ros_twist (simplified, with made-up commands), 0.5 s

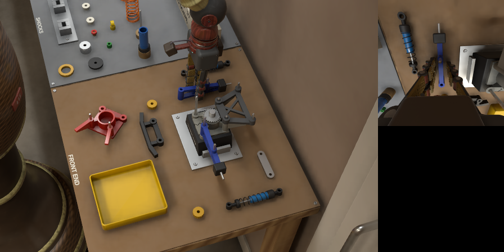R 640 118 23, -5 -2 -100, 44 -90 -1, 26. Camera 738 -822 1191, -7 57 -82, 99 15 2

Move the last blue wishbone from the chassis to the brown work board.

twist: {linear: {x: 0.002, y: 0.001, z: 0.037}, angular: {x: 0.00, y: 0.00, z: 0.00}}
gripper: {position: 0.026}
